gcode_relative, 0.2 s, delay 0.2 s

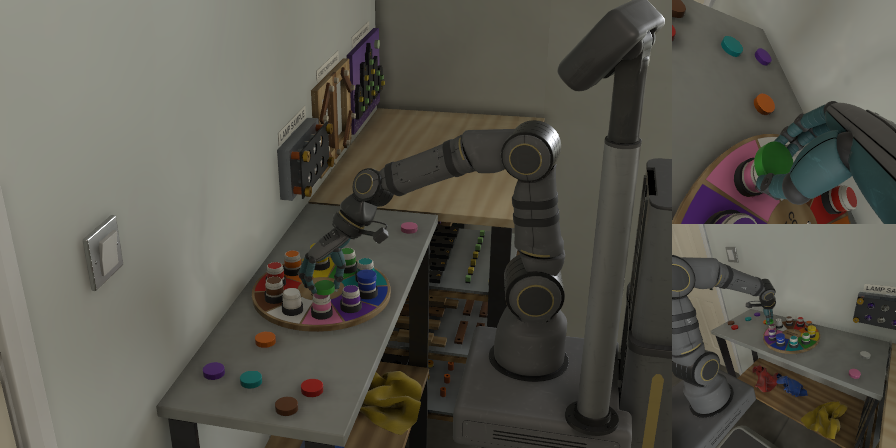R 455 18 83, 0 0 -100, 86 50 0, 31, tips 13 18 104, 18 62 105, 3 61 105. Base. Camera -4 1459 952, 26 -86 -44, -96 -27 -4

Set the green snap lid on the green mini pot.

G91 G1 X2.6 Y-43.2 Z-0.2 A0.2 B0.0 C2.0 S17.2
M100 (thumb) 0.5 4.8 -2.2
M100 (index) -0.1 -3.6 -1.0
M100 (middle) 0.2 -3.5 -1.9
